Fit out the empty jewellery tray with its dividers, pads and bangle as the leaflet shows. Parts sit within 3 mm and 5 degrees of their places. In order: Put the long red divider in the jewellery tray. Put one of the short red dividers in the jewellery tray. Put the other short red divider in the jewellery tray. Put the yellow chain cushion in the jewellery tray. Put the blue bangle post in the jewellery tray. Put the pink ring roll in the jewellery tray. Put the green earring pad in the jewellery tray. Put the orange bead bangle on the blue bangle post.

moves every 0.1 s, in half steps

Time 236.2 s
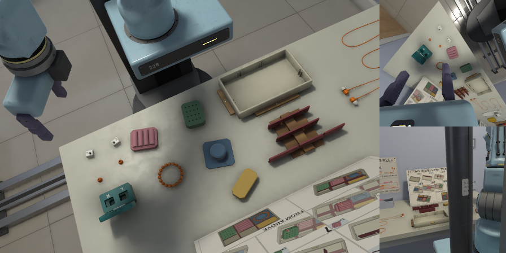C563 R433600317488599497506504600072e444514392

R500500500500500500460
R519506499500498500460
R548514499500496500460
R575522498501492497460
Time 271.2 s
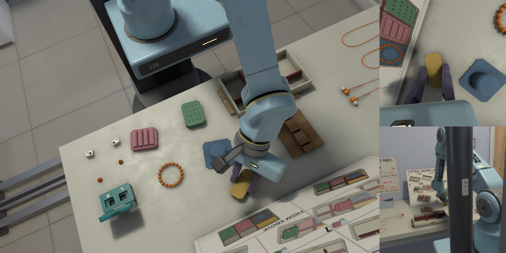C563 R507658294469582453417500555031e498547354

hold
hold
hold
R504472502500488500500
R510446508500472500500e463456524
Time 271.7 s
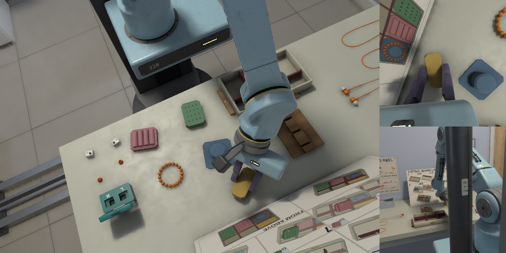C563 R508654294472582451413500550031e496545355

R521444524499454498500
R532458537501440497500
R541472547502434499500e467458534
R538482547502436499500e453470512
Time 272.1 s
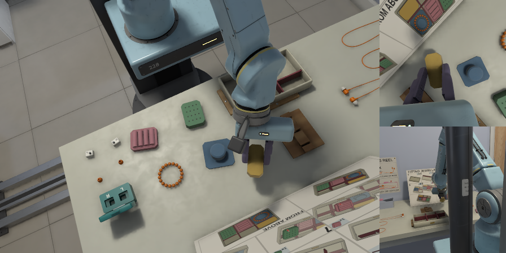C563 R515645303497583444400501508031e489534363

R538490547502436496500e446478498
R538492547502436496500e448484491
R541496547502434499500
R539498548502432499500
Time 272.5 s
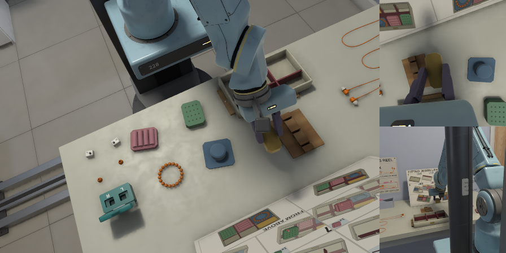C563 R522644312521583448406502466031e478531362

R538500549503430498500
R538500549503432498500
R538502549503432498500
R537502552503432498500
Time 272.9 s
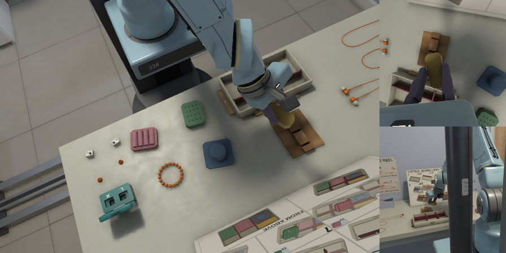C563 R531644324546584470440504420031e467532356

R537502552504432499500
R537502552504432499500
R536504553504434499500
R534506554504432499500
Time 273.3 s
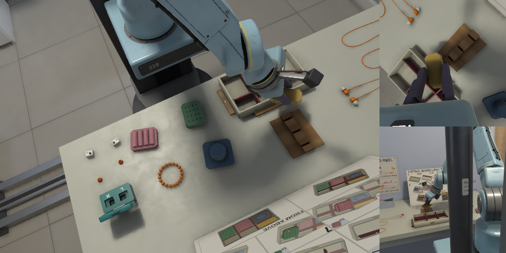C563 R539644337554584499487507401031e462536350

R538508557503432501500
R537510559503434501500
R535514556503444501500
R528520546503454501500
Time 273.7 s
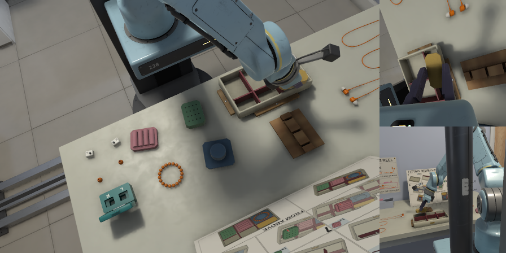C563 R546646348549584522529508405031e466542344

R518514527501474502500
R507506510500490500500
hold
hold
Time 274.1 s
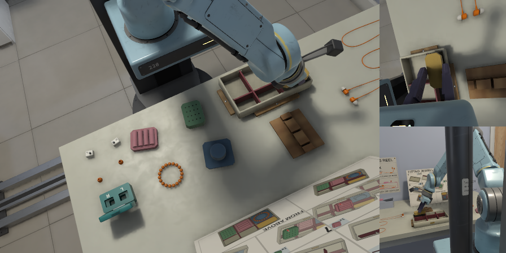C563 R548648351546584528541508409031e469545342

hold
R499502503
R501506504501502502500
R501510504
R501510502
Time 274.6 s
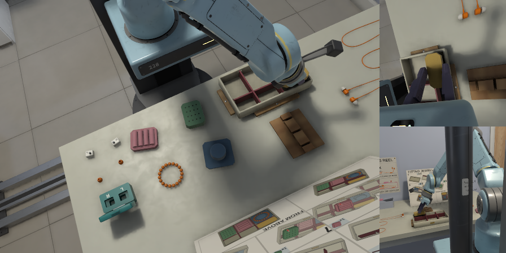C563 R548649352545585528540509409031e470545342

R502506499
R505504497
R504504499497500495500
R503504501492500491500
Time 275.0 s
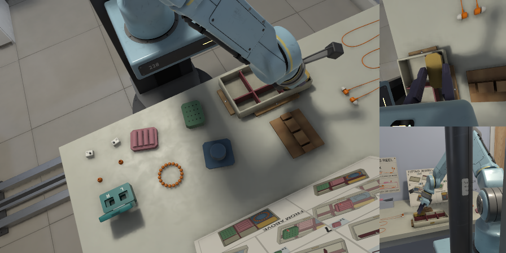C563 R549651352546584527540508409031e471547341

R498504501491500489500
R498506501493500490500
R497506499
R499508498499500498500
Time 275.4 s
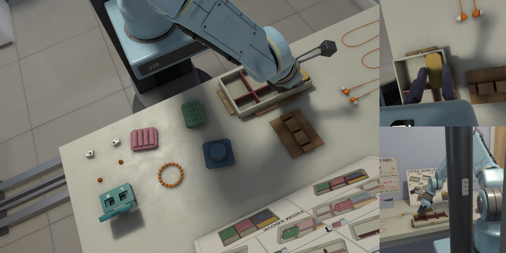C563 R549652352552582523540501408031e468548339

R500506500
hold
R500500500
hold
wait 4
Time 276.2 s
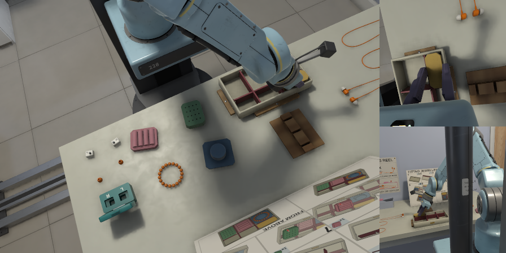C563 R549653352552582523540501408031e468549339

R500500500500500500510
R500500500500500500504
hold
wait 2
R502498499
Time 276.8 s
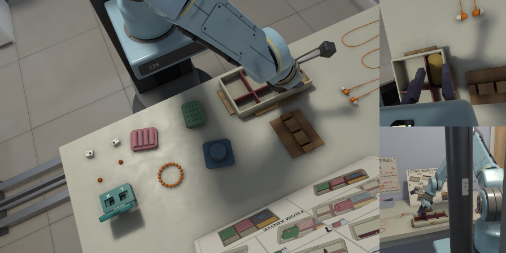C563 R549653352552582523540501408035e468549339

R501498497
hold
hold
hold
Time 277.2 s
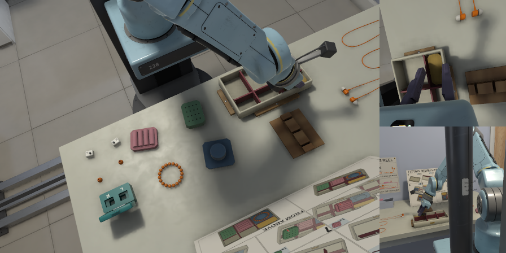C563 R549652352552582523540501408035e468548339

R486478490500510500500
R466458477500520500500
R440460461498530501500
R423476446498540501510
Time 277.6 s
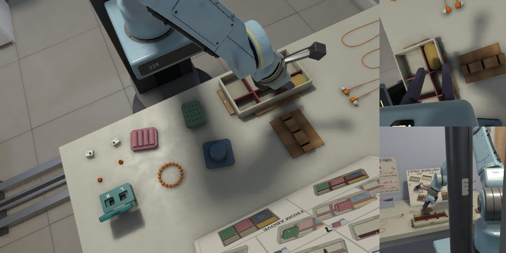C563 R540645345555583513523500403035e460542344

R415488441500546500500
R410494440500550500500
R412500441498550501500
R408504439499550503500
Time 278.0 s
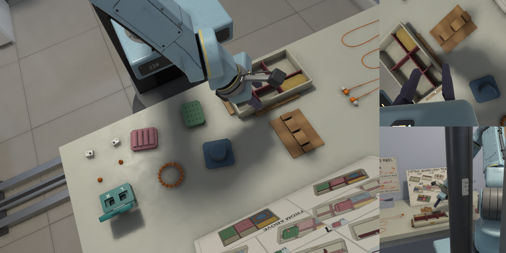C563 R523644334556583495491500400045e445537348

R408504439501550502500
R411506439500548500500
R408508439498548501500
R412510441501544502500
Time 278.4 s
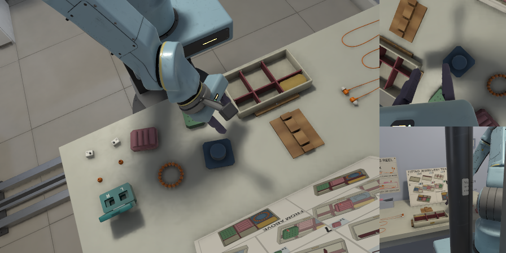C563 R500646318548583473452500412045e433536351

R432512449501532502500
R451514458500522500500
R474510476498512501500
R493504493
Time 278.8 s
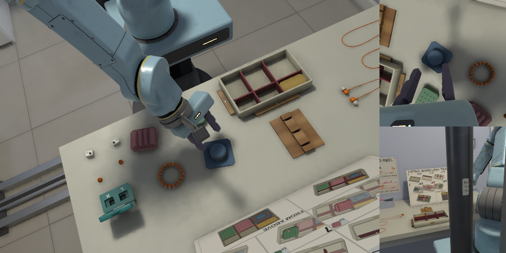C563 R491648311544584467440500420045e428538351

hold
hold
R512520489e513514479
R523538480e518534459
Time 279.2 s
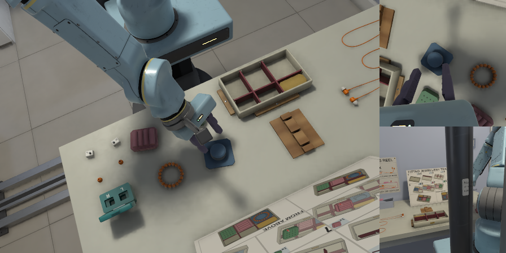C563 R492649310544584467440499420045e429539349

R526542478502498499500e517538457
R517532486e514530467
R513520494
R506508501
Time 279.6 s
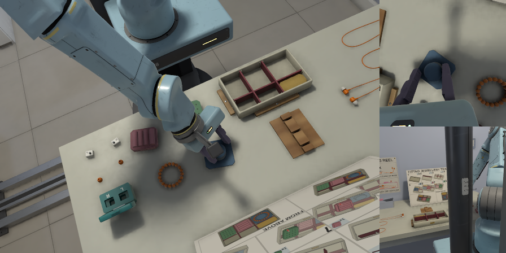C563 R497657307544584468441500419045e433546342

hold
hold
hold
R500500500500500500486
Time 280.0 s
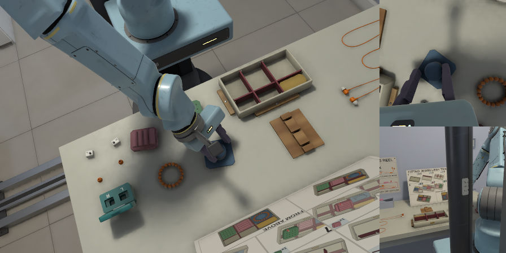C563 R497657307544584468441500419045e433546342

hold
hold
hold
hold
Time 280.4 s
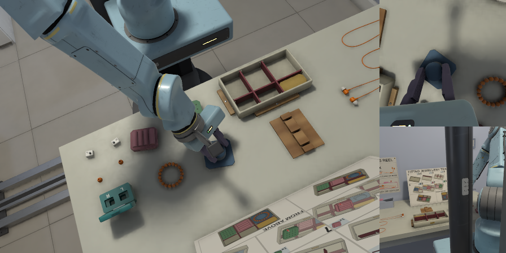C563 R497657307544584468441500419034e433546342

R500500500500500500495
hold
hold
R502472503
R509446511500498500500
